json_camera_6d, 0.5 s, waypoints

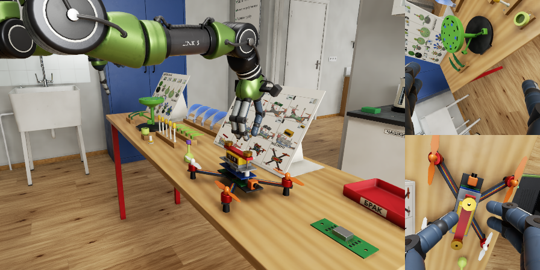R 120 -7 709, -1 97 25, -69 18 -71, 36, tips 0 -27 145, 12 26 146, -12 26 146. L -381 -248 1176, 23 48 85, -22 87 -44, 126, tips 0 75 145, 12 -74 147, -12 -74 147. Base. Camera 1148, -1 -96 -27
{"right": {"position": [0.120, -0.007, 0.709], "rotation": [0.728, 0.181, -0.661, -0.686, 0.177, -0.706], "gripper": 0.036, "thumb": [0.000, -0.027, 0.145], "index": [0.012, 0.026, 0.146], "middle": [-0.012, 0.026, 0.146]}, "left": {"position": [-0.381, -0.248, 1.176], "rotation": [0.949, 0.087, -0.304, -0.220, 0.872, -0.438], "gripper": 0.126, "thumb": [0.000, 0.075, 0.145], "index": [0.012, -0.074, 0.147], "middle": [-0.012, -0.074, 0.147]}, "base": [0.000, 0.000, 0.000]}

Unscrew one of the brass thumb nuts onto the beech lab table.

{"right": {"position": [0.116, -0.009, 0.709], "rotation": [0.728, 0.180, -0.662, -0.686, 0.180, -0.705], "gripper": 0.036, "thumb": [0.000, -0.027, 0.145], "index": [0.012, 0.026, 0.146], "middle": [-0.012, 0.026, 0.146]}, "left": {"position": [-0.386, -0.248, 1.177], "rotation": [0.949, 0.085, -0.304, -0.218, 0.872, -0.438], "gripper": 0.126, "thumb": [0.000, 0.075, 0.145], "index": [0.012, -0.074, 0.147], "middle": [-0.012, -0.074, 0.147]}, "base": [0.005, -0.005, 0.018]}
